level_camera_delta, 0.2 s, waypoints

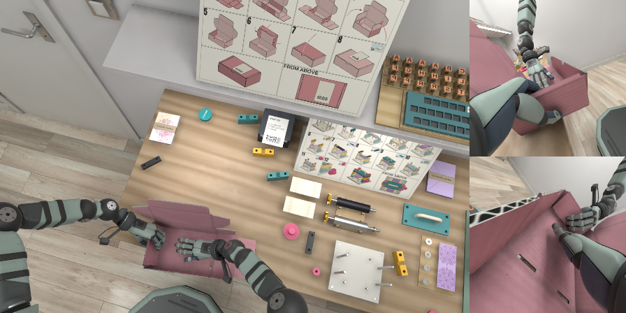R -133 1220 101, -11 99 3, -98 -12 17, 25, tips 47 87 63, 22 120 82, 4 129 85, -15 122 81. L -291 1172 118, 19 84 -51, -97 24 2, 23, tips 13 -21 105, 18 -56 106, 4 -58 105, -11 -60 103. Base. Camera 1980, -1 94 35, 100 1 0

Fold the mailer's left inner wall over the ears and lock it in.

R507511498497501493485t500500500i500500499m499470521r500500500 L499510498497499501499t500500500i500500500m500500499r500500499 B500500500
